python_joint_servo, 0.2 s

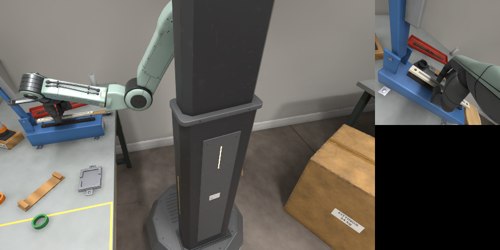R joints -79 24 84 -38 -104 75, 305 521 902, 0 -3 -100, 99 -13 0, 4, tips 23 39 128, 25 70 131, 8 54 76, -13 52 67. Torso joints 704. Base. Camera -605 271 1508, 72 -27 -65, -35 -94 0
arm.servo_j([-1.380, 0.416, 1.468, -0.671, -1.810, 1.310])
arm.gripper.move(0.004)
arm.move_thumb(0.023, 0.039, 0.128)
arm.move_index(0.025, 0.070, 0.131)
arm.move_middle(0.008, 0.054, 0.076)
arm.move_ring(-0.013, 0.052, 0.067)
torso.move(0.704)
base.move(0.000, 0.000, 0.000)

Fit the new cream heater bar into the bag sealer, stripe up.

arm.servo_j([-1.378, 0.416, 1.462, -0.671, -1.808, 1.312])
arm.gripper.move(0.000)
arm.move_thumb(0.024, 0.047, 0.125)
arm.move_index(0.026, 0.062, 0.127)
arm.move_middle(0.008, 0.053, 0.076)
arm.move_ring(-0.013, 0.052, 0.068)
